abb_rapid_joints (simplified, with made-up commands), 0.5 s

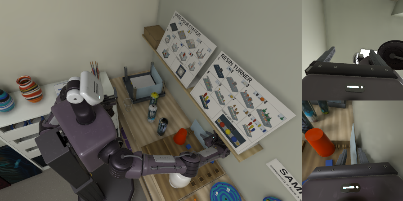R joints 81 39 -122 35 -6 63 -123, 690 -319 133, 31 73 -61, 95 -26 17, 36. L joints -43 13 -13 135 8 89 99, 229 184 429, 0 0 100, -95 32 0, 110. Torso joints 825. Base. Camera -38 -438 1174, 46 43 -78, 76 -65 9
T_ROB_R: MoveAbsJ [81.2,39.0,-121.6,35.1,-6.1,63.3,-123.2], v10, fine, tool0;
T_ROB_R: g_MoveTo 36.1;
T_ROB_L: MoveAbsJ [-42.8,12.6,-13.1,135.1,8.1,89.4,98.8], v10, fine, tool0;
T_ROB_L: g_MoveTo 110.0;
Set_torso [824.8];
Set_base [0.0,0.0,0.0];

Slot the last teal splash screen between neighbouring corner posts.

T_ROB_R: MoveAbsJ [79.7,36.9,-121.1,30.8,-5.8,66.8,-122.7], v40, fine, tool0;
T_ROB_R: g_MoveTo 0.1;
T_ROB_L: MoveAbsJ [-42.6,12.6,-13.1,135.0,8.1,89.2,98.8], v10, fine, tool0;
Set_base [0.1,0.0,0.0];
